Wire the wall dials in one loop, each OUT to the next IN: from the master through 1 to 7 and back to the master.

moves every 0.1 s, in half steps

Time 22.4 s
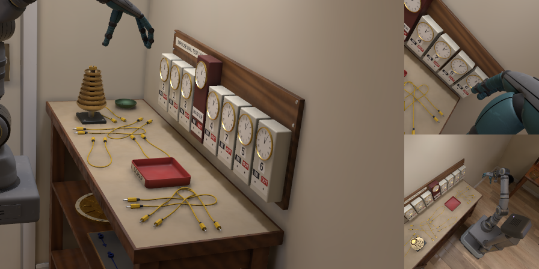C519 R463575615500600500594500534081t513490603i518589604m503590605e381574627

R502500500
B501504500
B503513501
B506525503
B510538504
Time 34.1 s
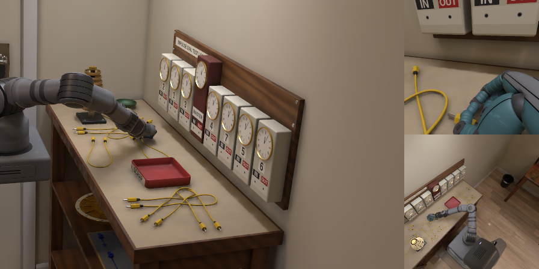C519 R466689772472567569592499538000t519532589i517541588m505537559e426622667

Rt500519489i504483488m500500497
Rt500519488
Ri504483487m500500497
R502506500t500521486i504483486
R502494500m500500498
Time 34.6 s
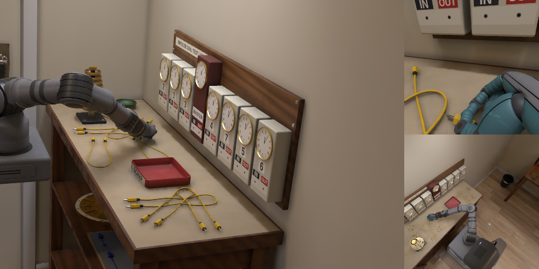C519 R466689772472567569592499538000t519533589i517540589m505537554e426622667

R502484500m500501498
R500482502t500521485
Ri505482484
Rt500520485i504483485
Rt500519486i504484486
hold
Rt500516490i503487490m500500501
Rt497499502i499504502m500498503
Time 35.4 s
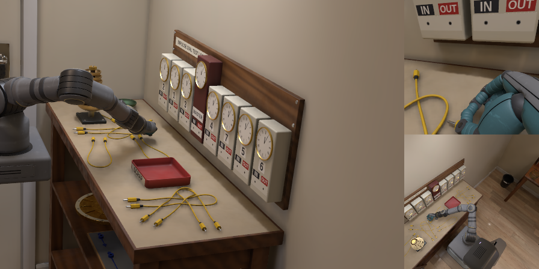C519 R466687772472567569592499538000t518534590i516541591m505538553e425619667

Rt495479508i497527508m500498506
Rt495468507i497532508m500499508
Ri497531505
Rm500501504
hold
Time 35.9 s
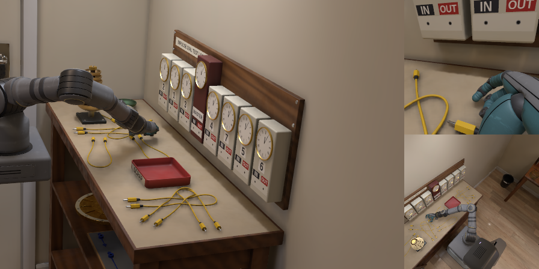C519 R466687772472567569592499538038t514505598i513575599m505536561e425619667

Rt499496500i500502500
hold
Rt498498500i500499500
Rt498500500
hold
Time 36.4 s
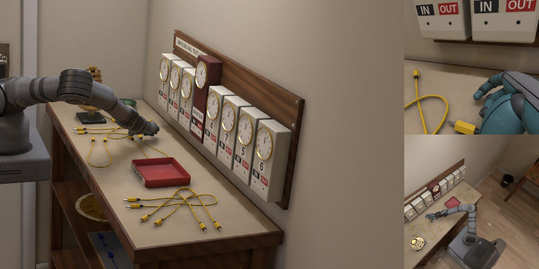C519 R466687772472567569592500538042t513502598i512576599m505537562e425619667

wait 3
R500502500
hold
hold
R490490490
R479478480
R468462466t498500500
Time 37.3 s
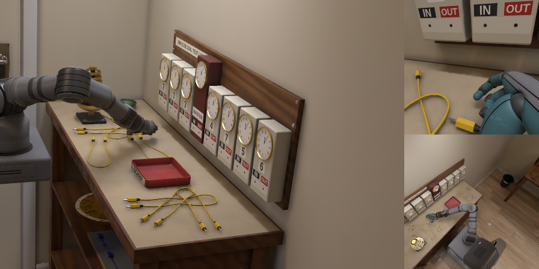C519 R464685770472567569593500538041t512503598i512576599m505537562e424618665

R464456461t500501500
R471466470t501500500
R484482485t501500500
hold
hold
hold
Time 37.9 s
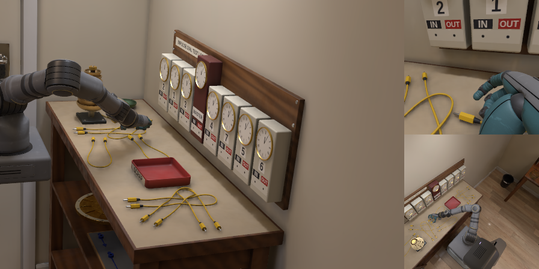C519 R459680765472567569592499538041t512503598i512576599m505537562e418612661

hold
R459500478500492500500t500502497i500497497
R426502462500484500500t501508493i501491493
R434504462500478500500t501512493i501488493
R470506476500478502500t501511496i501489496
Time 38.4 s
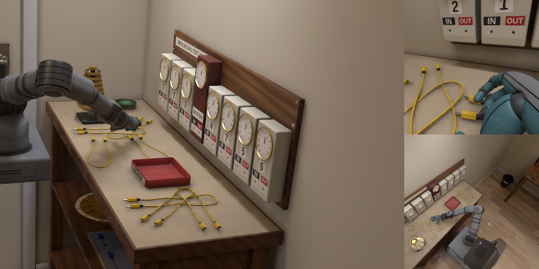C519 R450680760466567566589499546027t513512591i513566592m505537562e413612655

R497506491t501510498i501491499
R505504497t500504500
Ri500495500
Ri500497500
Rt500501500
R502500500t501503500i500498500
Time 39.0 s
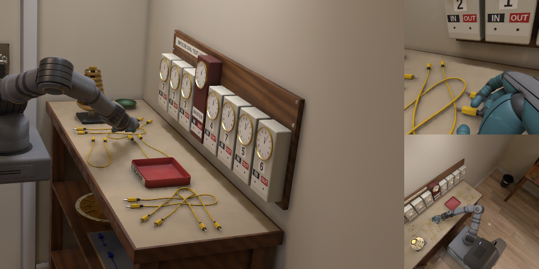C519 R450681759463567564587500550017t513518591i514557592m505537562e413610656

R512510514t501505500
R526526535t500503499i500497499
R533542543t500500499i500499500
R528550536500502500500t500500499i500498499
R517546519i500501500
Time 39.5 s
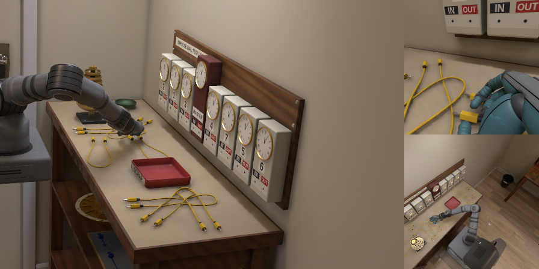C519 R454687765463567564587500550012t514521590i514555591m505537562e420616661

R506538509t500502500
R501524504
R500514500
Rm500500502
hold
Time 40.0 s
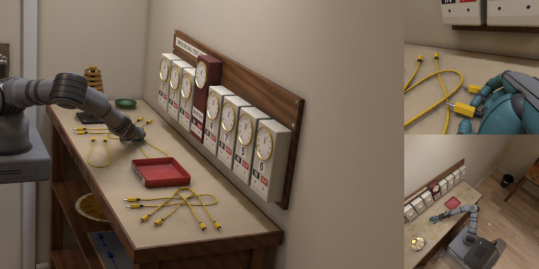C519 R455691766464567565587500549011t515523590i515556591m506536561e422621661

Rm499500503
hold
Rt500504501i500496501
Rm500501501
Ri500495500
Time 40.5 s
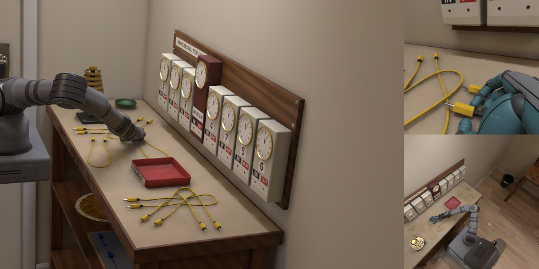C519 R455691766464567565587500549007t515525591i515555592m505536562e422621661

Rt499503500i500497500
Ri499500500
hold
Rt499502500
hold
Rt499503500
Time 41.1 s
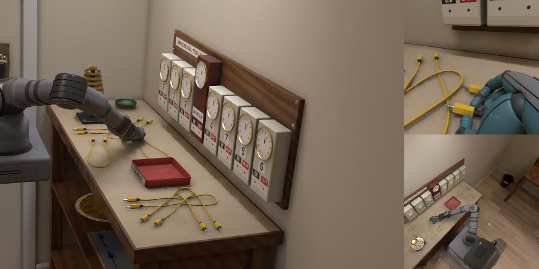C519 R455691766464567565587499549004t515529591i515554591m505536561e422621661

hold
hold
Rt499503500
hold
Rt499501498i500498499
Rt501509494i502489495m500500499
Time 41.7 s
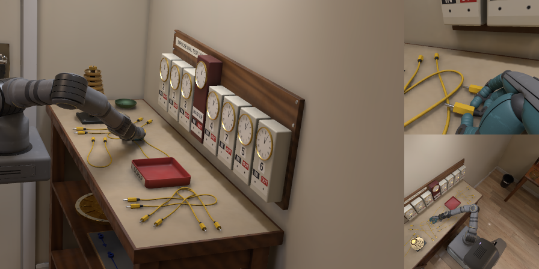C519 R455691766464567565587499549002t515531590i515554591m505537561e422621661

Rt502517488i504481489m500500497
Rt503520486i505480487
Ri504481488m500500497
Ri504481489
Rm500500497
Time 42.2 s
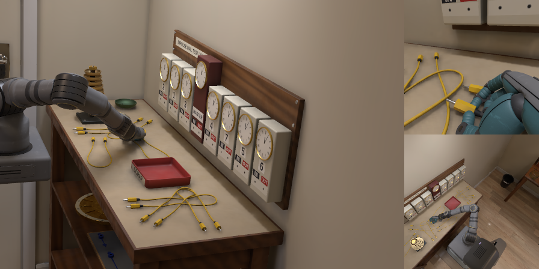C519 R455692766464567565587500549000t516533588i515551590m505537558e422621661

hold
hold
Rt502519487i504481488m501500498
hold
hold
Rm500501498
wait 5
R498490500
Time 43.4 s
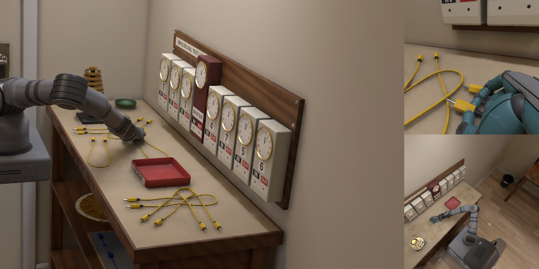C519 R455691766464567565587499549000t516533589i515551590m506538553e422621661

R500472500500502502500
R500442502500514500500
R502418498498530500500t501516490i503483491m500500499
R517402485496550499500t501512493i503487493m500500498
R538396468494566499500t500508496i502491496e442418496
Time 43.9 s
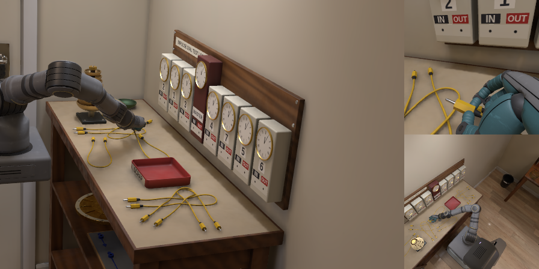C519 R457679766474568569593500536000t516533589i515551591m506538552e417611660

R566408451494576499500e444424504
R584424438494580499500t500511494i502488494m500500501e452430516
R596436428494582501500t501513492i502486491e462434532
R600440420494584501500t501515491i503484490e468440541
R592448409494584501500t502517489i504482488e472450542
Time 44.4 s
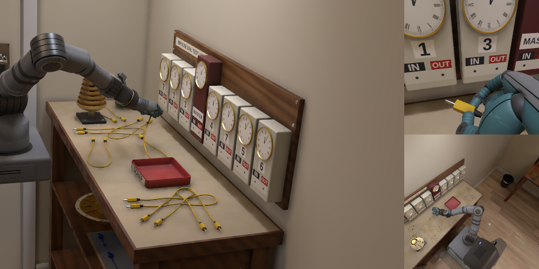C519 R475663753515571569598501478000t516533589i516551591m506538552e407595664

R580458397494582501500t502519487i504481486e477462537
R562476383493582503500i504480486e482472529
R546492372493582505500t502520486e490480523
R532506366493584505500e499488518
R530516369495580505500
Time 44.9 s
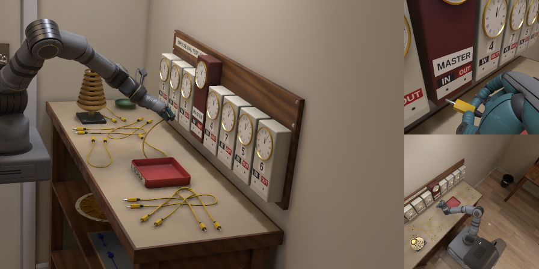C519 R489658727549575545567501426000t516533589i515551591m506538552e403589670

R548528405497566504500
R568536449497548504500
R573538491498528502500
R563532509
R538520513
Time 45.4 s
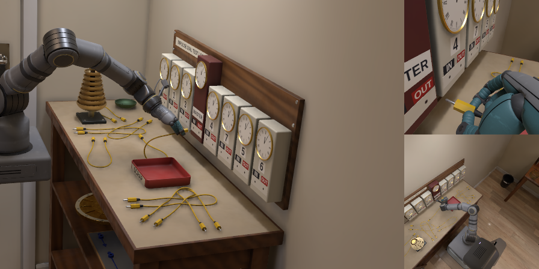C519 R501664716559576525539500408000t516533589i515551591m506538552e414596675

Rt502518488i504481487
Rt501514491i503485490
Rt500510494i502488493m500500499
Rt500508496i502490495
hold
